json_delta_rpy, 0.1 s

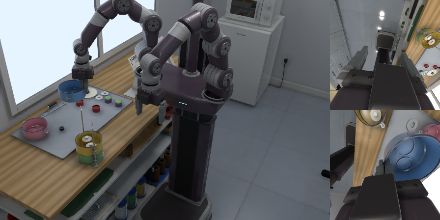R 294 -397 292, 0 0 -100, 54 -84 0, 7. L 410 57 387, 0 0 -100, 0 -100 0, 94. Base. Camera 1352 652 1174, -72 -41 -56, -51 86 4

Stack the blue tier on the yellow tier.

{"right": {"position": {"x": 9.2, "y": 19.9, "z": 9.0}, "rotation": {"roll": -0.2, "pitch": 0.3, "yaw": 4.0}, "grip": 0.00}}
